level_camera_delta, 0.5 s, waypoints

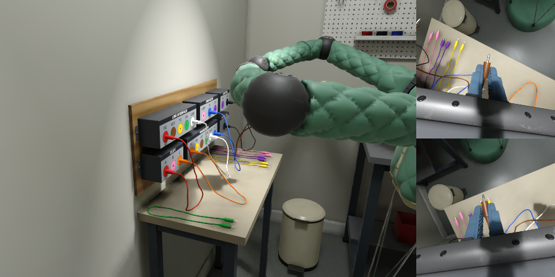R 266 293 1265, 28 94 -17, -51 0 -86, 11. L 202 296 1098, 32 91 26, -12 31 -94, 11. Base. Camera 1321, 0 30 95, 100 -1 0

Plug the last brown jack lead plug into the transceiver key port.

R494418471495584496489 L499415490472423479489 B500500500
